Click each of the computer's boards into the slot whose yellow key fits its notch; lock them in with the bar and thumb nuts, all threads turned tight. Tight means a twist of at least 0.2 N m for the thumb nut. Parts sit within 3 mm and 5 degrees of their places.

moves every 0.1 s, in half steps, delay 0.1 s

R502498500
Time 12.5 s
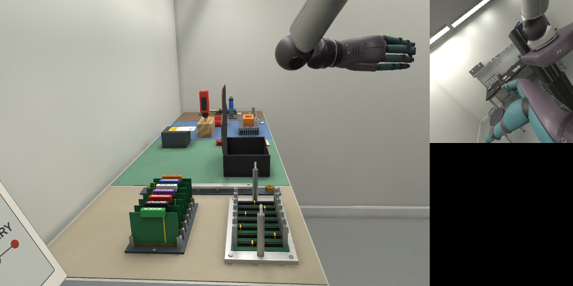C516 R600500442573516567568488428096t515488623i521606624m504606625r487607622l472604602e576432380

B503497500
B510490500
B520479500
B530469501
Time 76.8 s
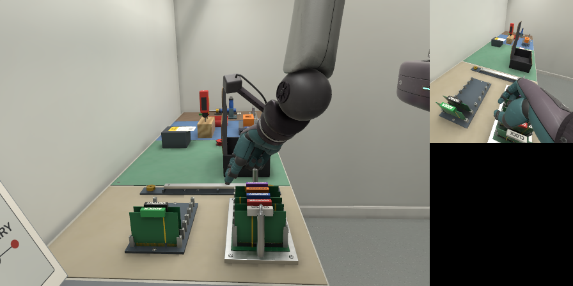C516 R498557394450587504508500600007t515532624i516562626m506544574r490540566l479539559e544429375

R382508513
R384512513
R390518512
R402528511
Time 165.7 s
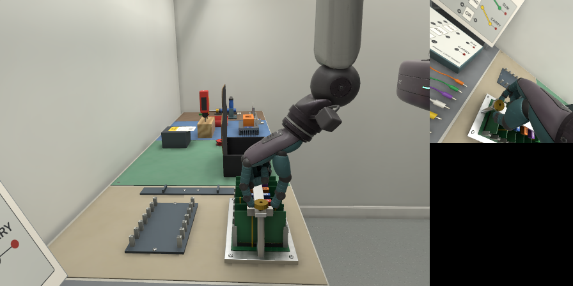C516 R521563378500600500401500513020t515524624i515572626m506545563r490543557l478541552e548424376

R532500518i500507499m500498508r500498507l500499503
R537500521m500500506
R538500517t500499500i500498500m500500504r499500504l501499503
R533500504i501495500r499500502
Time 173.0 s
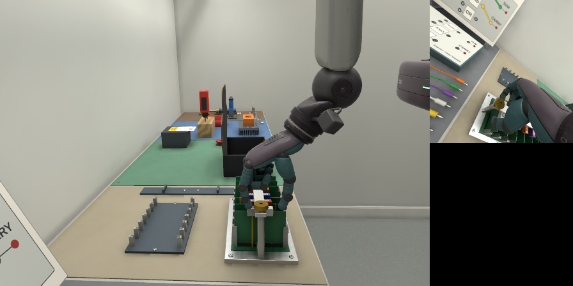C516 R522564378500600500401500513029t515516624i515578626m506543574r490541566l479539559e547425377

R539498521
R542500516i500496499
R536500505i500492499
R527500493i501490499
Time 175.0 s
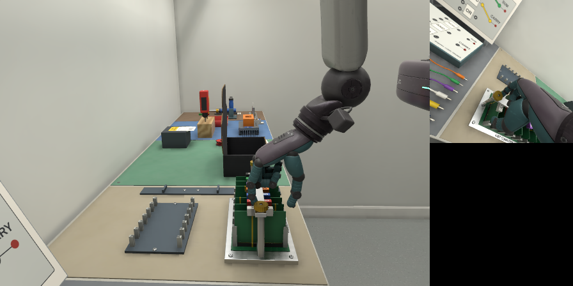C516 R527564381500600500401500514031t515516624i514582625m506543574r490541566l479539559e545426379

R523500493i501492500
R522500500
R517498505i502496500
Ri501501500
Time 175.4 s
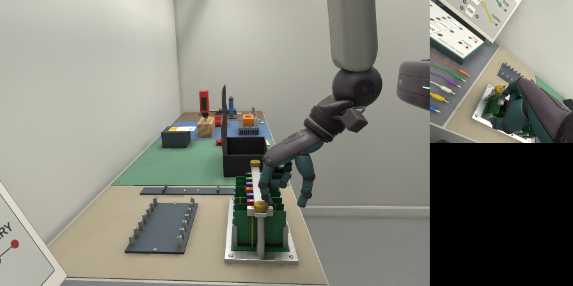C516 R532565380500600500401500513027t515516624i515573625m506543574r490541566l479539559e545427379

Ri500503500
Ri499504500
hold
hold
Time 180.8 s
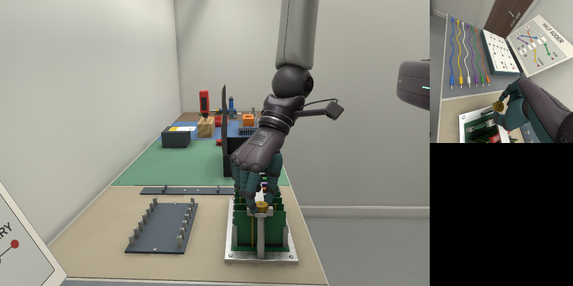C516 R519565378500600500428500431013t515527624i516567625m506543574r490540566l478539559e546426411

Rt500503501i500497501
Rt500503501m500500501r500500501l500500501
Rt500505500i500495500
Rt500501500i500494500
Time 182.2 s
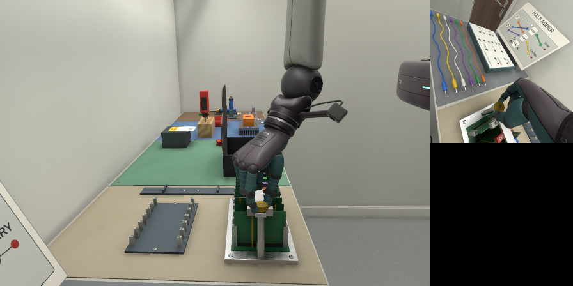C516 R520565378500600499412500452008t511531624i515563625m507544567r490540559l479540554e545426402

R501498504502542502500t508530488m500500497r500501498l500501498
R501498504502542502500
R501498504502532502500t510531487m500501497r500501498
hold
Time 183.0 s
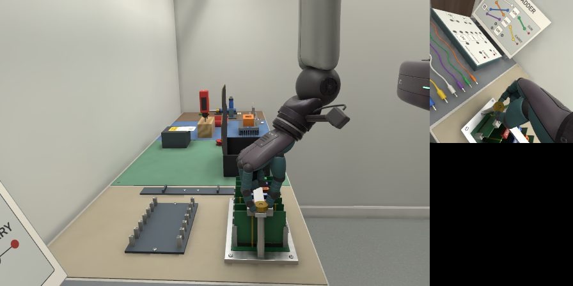C516 R519565378500600500403500474008t512530624i515563625m507545563r490542556l478542551e544426392

R500498502500522500500
R502498502500530500500
R502498502500532500500
R503498504500524500500t512531487i504475489
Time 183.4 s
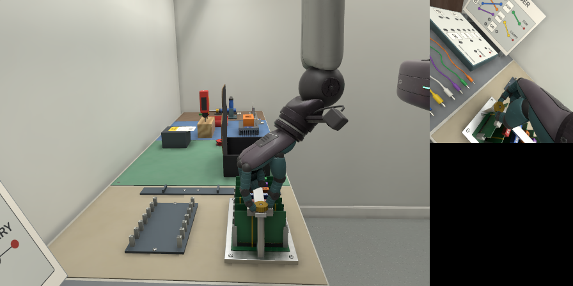C516 R519565378500600500401500490008t510530624i516562625m507545563r490543556l478542551e545426388

hold
hold
Rt514532487
hold
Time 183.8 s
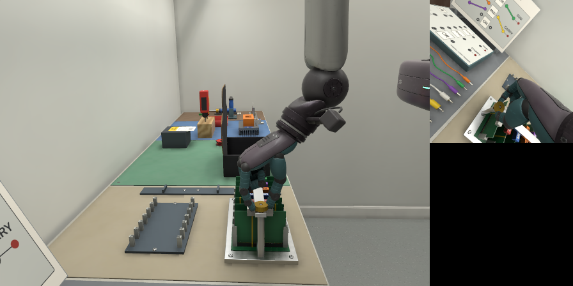C516 R519565378500600500400500493008t511530624i515562625m507545563r490543556l478542551e545426386

R503498504500502500500
R503498504500512500500
R502498502500522500500
R502498502500520500500
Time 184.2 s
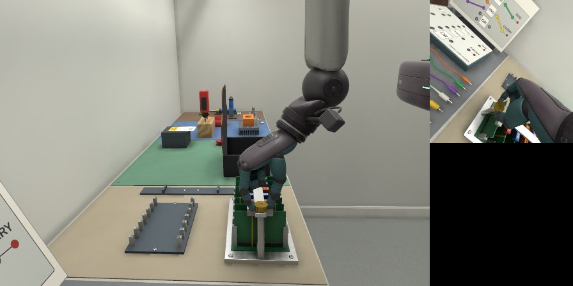C516 R519565378500600500400500500008t512530624i516562625m507545563r490543556l478542551e545425384

hold
Rt515532487i504475490
hold
hold
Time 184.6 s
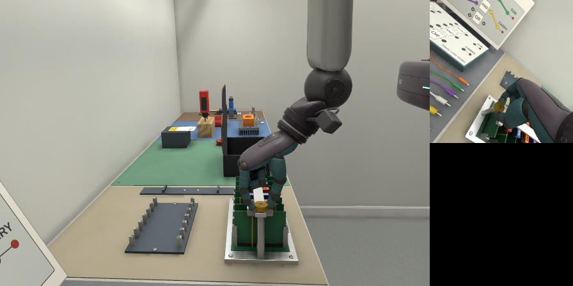C516 R519565378500600500400500503009t512530624i515563625m507545563r490543556l478542551e545425383

Rt511525491i503481493
R503496504t504509498i501493498
R503494504t500499500i500501500
R503490504t500497500i500503500
R502482502t501495500i500504500
R502478502t502489500i500510500m500499505r500498504l501498502
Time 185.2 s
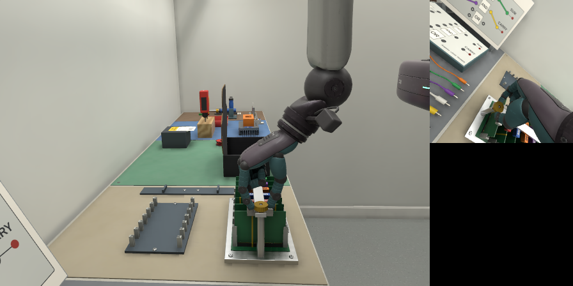C516 R519564378500600500400500503013t512527625i515566625m507545563r490543556l478542551e546424383

R502482500t502492500m500500506l501498505
R502490502t502496500i500504500m500500506r500498507l501498505
Rt502501500m500500506r500500504l500499502
Rt501501500m500499505r500500503l500500502
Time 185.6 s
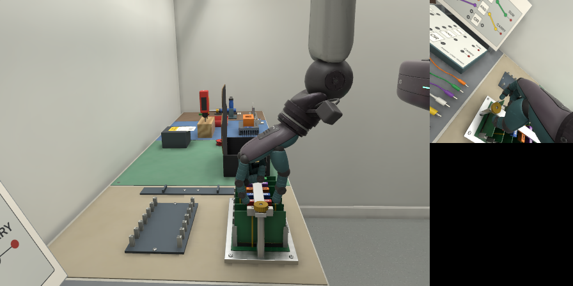C516 R519561378500600500400500503025t514519625i515574625m507544569r490541562l479539556e548422383

Rr500500502l500500502
R502496502500500502500t500495500i500506500r500500502
R504480501499500506500t500483500i499518500r500500502l500500502
R506460501498500513500t500472499i500528499
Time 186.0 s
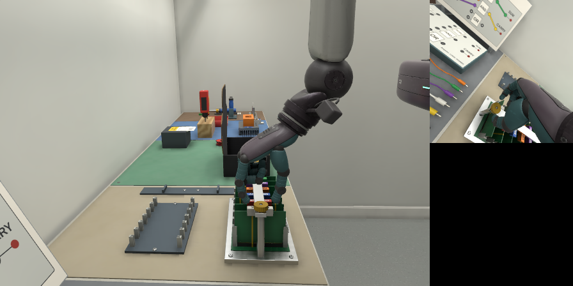C516 R519561378499600500400499503033t515514625i515581626m507543574r490541565l478539558e548421382

R513430502496500523500t500474498i500524498r500499501
R521410504496500531500
R536400507495500536500i500505499
R544402507496500533500
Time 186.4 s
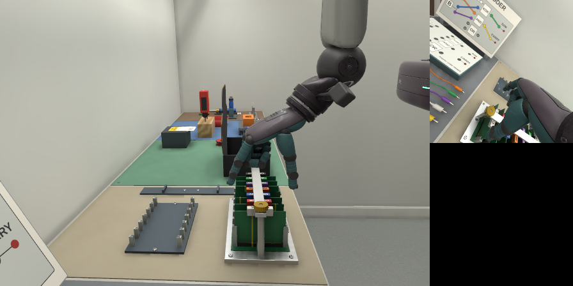C516 R521549378486599498401486503070t515489623i515605624m507543574r490540566l478539559e556413384

R542420506495500527500
R534440505496500521500
R521468504
R511484502499500506500
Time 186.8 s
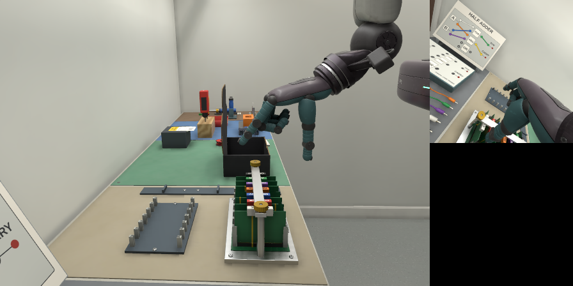C516 R527535379470595496405470504071t515488623i515605624m507543574r490540566l478539559e563407385

hold
hold
R502500502
hold
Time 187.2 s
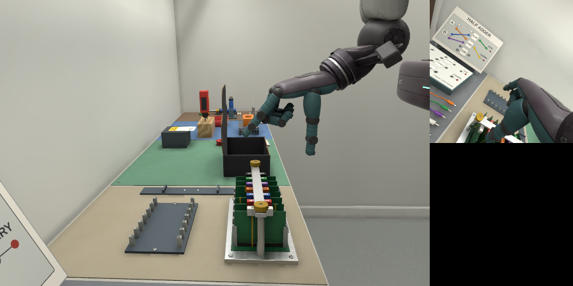C516 R527535379469595496405469504071t515488623i515605624m507543574r490540566l478539559e563407385

hold
hold
hold
hold
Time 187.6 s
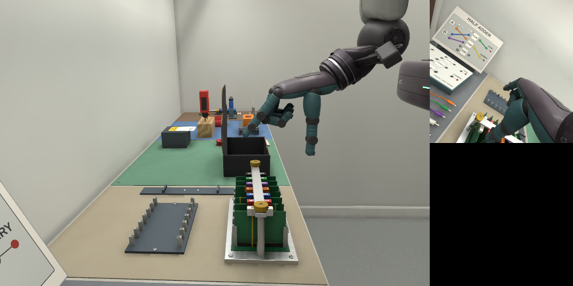C516 R527535379469595496405469504071t515488623i515605624m507543574r490540566l478539559e563407385

hold
hold
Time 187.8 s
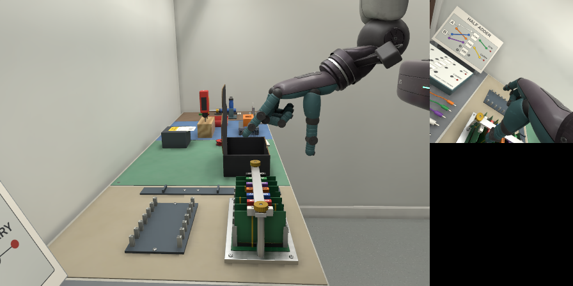C516 R527535379469595496405469504071t515488623i515605624m507543574r490540566l478539559e563407385

hold
hold
hold
hold
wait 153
done
